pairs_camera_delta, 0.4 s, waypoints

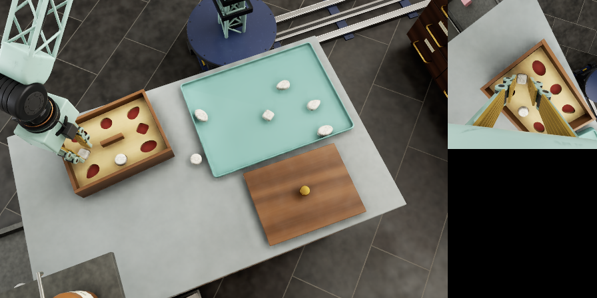R -418 3 1069, 1 33 94, 33 -89 31, 36. Camera 1083, -2 -33 -94

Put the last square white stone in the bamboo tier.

position x=+61 y=-23 z=-21 rotation rx=+0.3 ry=+0.5 rz=+0.5 grip=+15
